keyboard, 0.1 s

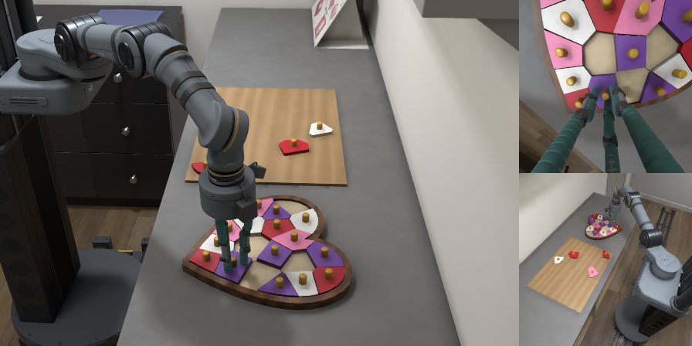R -55 784 858, 2 100 2, 99 -3 10, 27. Base. Camera 1622, 0 56 83, 100 0 0

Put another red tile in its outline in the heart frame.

> r4 x1
